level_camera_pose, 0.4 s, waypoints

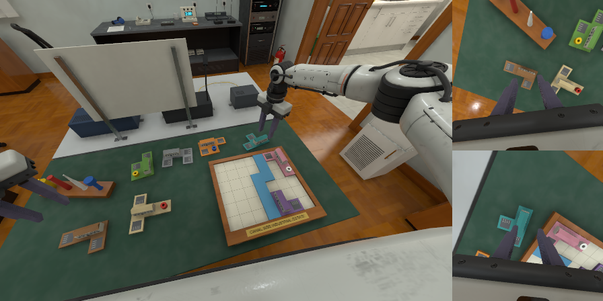R 178 475 495, 0 100 -1, 61 -1 -79, 46. L -452 393 130, 0 100 0, 68 0 73, 46. Base. Camera 1342, 0 77 63, 100 0 0
R545619374500600499561499421046 L387598283500600500568500573046 B500500500

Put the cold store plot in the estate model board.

R542626378500600500546500411046
